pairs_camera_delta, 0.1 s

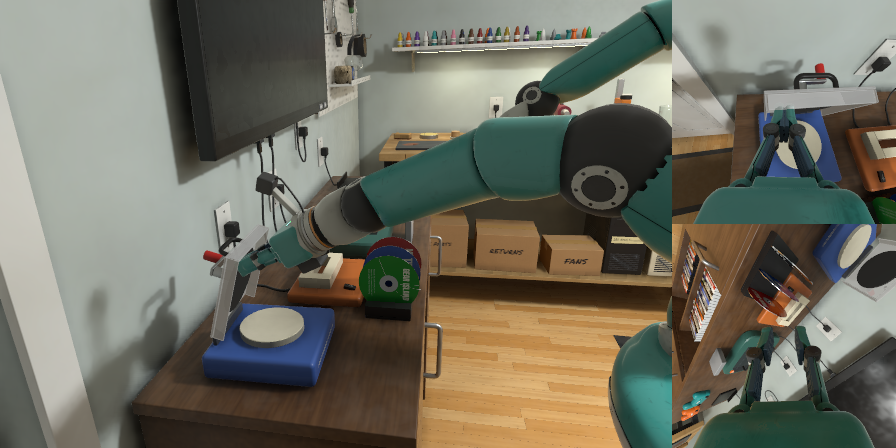R 215 -54 911, -62 71 35, -71 -30 -64, 28. L -138 63 721, -78 38 50, 34 -42 84, 0. Camera 490, -4 -94 -34

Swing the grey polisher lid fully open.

R: position x=-4 y=+15 z=+9 rotation rx=+7.3 ry=-4.1 rz=-1.3 | L: position x=-34 y=-12 z=+3 rotation rx=+0.0 ry=-1.1 rz=+1.5
